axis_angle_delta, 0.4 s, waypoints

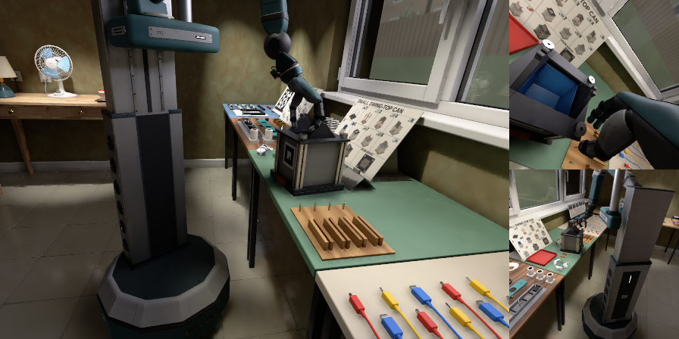R 479 249 932, 6 -19 -98, 70 71 -9, 32, tips 15 23 124, 24 70 125, 6 70 125. Base. Camera 959 -397 1095, -67 64 -36, 67 74 5

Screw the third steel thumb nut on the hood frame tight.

position: 1.0 -0.5 0.8; rotation: -0.47 -0.04 0.88 52.3; gripper: 3.1; thumb: 0.0 0.0 0.0; index: 0.0 0.0 0.0; middle: 0.0 -0.1 0.0
